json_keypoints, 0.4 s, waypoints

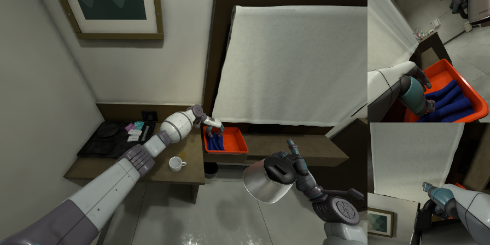R 508 -372 1014, 33 89 32, 94 -28 -18, 0, tips 83 118 99, 31 47 76, 7 56 74. L 798 -203 811, 1 -21 -98, -8 97 -21, 36, tips 22 -30 153, 30 -86 154, 6 -86 154. Base. Head 2 42. Camera 190 3 1470, 74 3 -67, 4 -100 0
{"right": {"points": [468.2, -478.5, 975.5, 498.4, -369.0, 1015.6, 517.2, -374.6, 1012.0], "thumb": [83.2, 117.8, 98.6], "index": [30.9, 46.5, 75.9], "middle": [6.7, 56.3, 74.2]}, "left": {"points": [796.9, -177.7, 928.7, 795.5, -175.8, 805.5, 799.8, -230.2, 817.3], "thumb": [21.5, -29.7, 153.2], "index": [29.6, -86.2, 154.5], "middle": [6.0, -85.9, 154.4]}, "base": [0.0, 0.0, 0.000], "head": [0.036, 0.732]}

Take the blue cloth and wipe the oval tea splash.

{"right": {"points": [467.1, -477.8, 977.3, 498.7, -368.7, 1017.3, 517.4, -374.3, 1012.8], "thumb": [82.9, 117.8, 98.8], "index": [32.0, 48.9, 73.1], "middle": [6.7, 58.4, 70.3]}, "left": {"points": [795.6, -177.2, 931.3, 794.3, -175.4, 808.1, 798.7, -229.7, 819.9], "thumb": [21.7, -29.7, 153.3], "index": [29.6, -86.4, 153.9]}, "base": [0.0, -0.1, 0.000]}
